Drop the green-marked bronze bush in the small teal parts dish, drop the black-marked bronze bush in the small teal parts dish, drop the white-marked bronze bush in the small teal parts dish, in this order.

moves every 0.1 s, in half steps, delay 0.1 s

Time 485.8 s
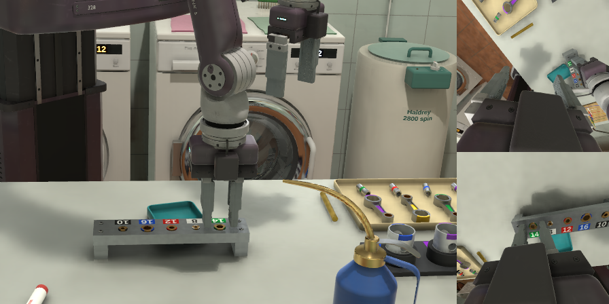C522 R502632507500600500401500486028e478510522 L529588543500600500446500416094e507475581

R499510502
R499510502
R499498502
hold
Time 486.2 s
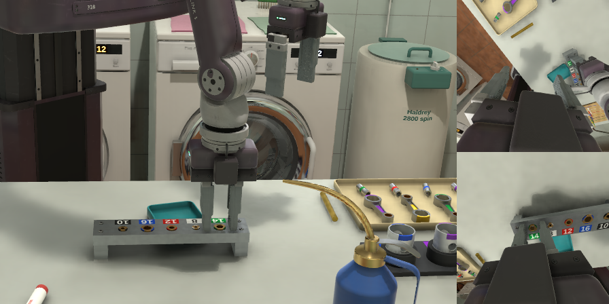C522 R502633507499600500401499486028e478511522 L529588544500600500446500416094e507475581

hold
hold
hold
hold
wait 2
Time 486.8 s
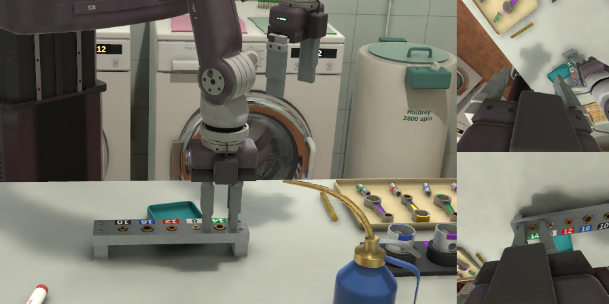C522 R502633507500600500401500486028e478511522 L529588544500600500446500416094e507475581

R500498500499500497485
hold
R497498501500500500500
hold
hold
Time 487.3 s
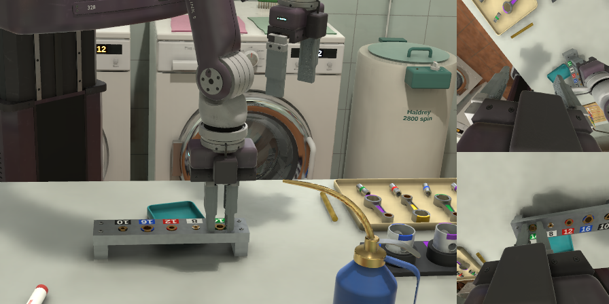C522 R502633507500600500401500486017e478511522 L529588544500600500446500416094e507475581

hold
hold
hold
R499496502
R499494502
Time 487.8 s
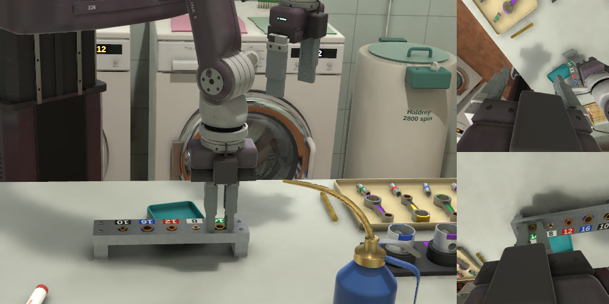C522 R502633507500600500401500486017e478511522 L529588544500600500446500416094e507475581

R499492502
R497492501
R497492501
R499492502
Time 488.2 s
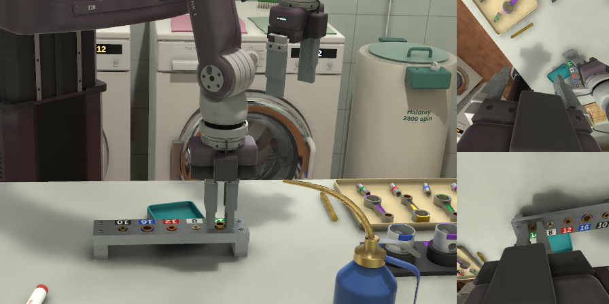C522 R502632507500600500401500486017e477510522 L529588544500600500446500416094e507475581

R499490502
R499488502
R498488499
R498488499
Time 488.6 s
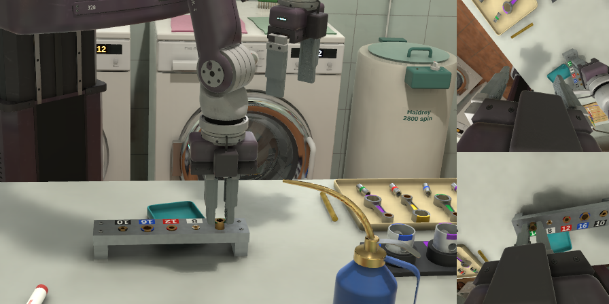C522 R502630507500600500401500486017e477508522 L529588544500600500446500416094e507475581

R499488502
hold
hold
hold
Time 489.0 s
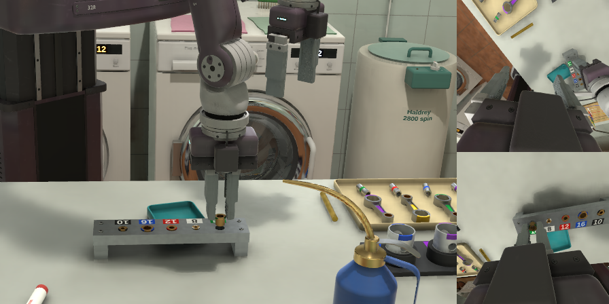C522 R502628507500600500401500486017e477507522 L529588544500600500446500416094e507475581

R493488506
R484480513
R469480526
R455488540
